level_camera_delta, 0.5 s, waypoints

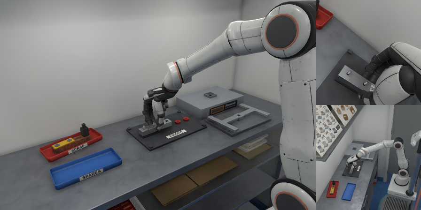R -24 479 889, 1 100 1, -57 -1 82, 26, tips 22 43 176, 34 91 178, 9 90 178, -14 60 79, -31 59 72. Base. Camera 531, -1 40 92, 100 3 0

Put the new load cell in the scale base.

R500504500500500500486t501513496i499493498m500493497r500500500l501500500 B500500500
